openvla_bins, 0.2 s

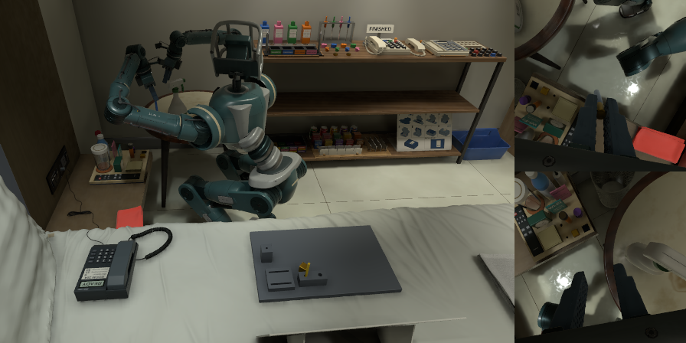R -438 -446 1834, -39 72 57, 13 -57 81, 30. L -446 -325 1666, 21 74 64, 38 55 -75, 9. Base. Camera 1547, 4 -81 -59

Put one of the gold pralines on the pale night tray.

159 118 146 128 140 130 69 128 128 128 128 128 128 18 128 128 128
